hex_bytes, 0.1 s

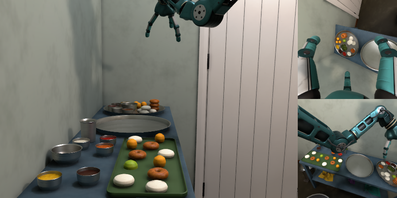R 76 -88 1446, 4 88 48, -36 46 -81, 148, tips 0 -84 153, 73 42 153, -73 42 153. Base. Camera 323, 0 15 99, 100 -1 0

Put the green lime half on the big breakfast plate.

7FC8028028008008000008008008008008008008008008008B7800800
